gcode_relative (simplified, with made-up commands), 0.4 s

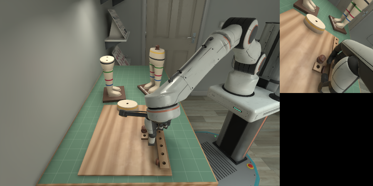R 685 74 19, 1 0 -100, -51 -86 0, 22, tips 24 36 155, 24 97 157, 9 61 105, -14 57 94, -30 56 85. Base. Camera 910 464 492, -34 -80 -50, -92 39 1

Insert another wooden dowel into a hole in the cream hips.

G91 G1 X0.5 Y-0.2 Z-5.7 A0.0 B0.0 C0.0 S21.7
